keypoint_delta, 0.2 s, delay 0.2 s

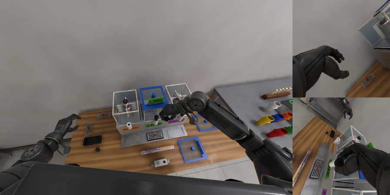R 115 511 251, -1 100 1, -98 -1 18, 23, tips 12 22 104, 20 57 106, 5 58 105, -9 36 47, -18 35 43. L -391 533 239, 4 83 56, -7 56 -82, 34, tips 13 -16 105, 20 -62 105, 5 -63 105, -8 -34 55, -18 -33 50. Base. Head 5 52. Camera 848, 0 79 62, 100 0 0

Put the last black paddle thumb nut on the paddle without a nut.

R547433576484500505512500491t502514496i499492498m500494498r500500500l500500500 L500500500499502496500497503t500500500m500500500r500500499l500500500 B500500500
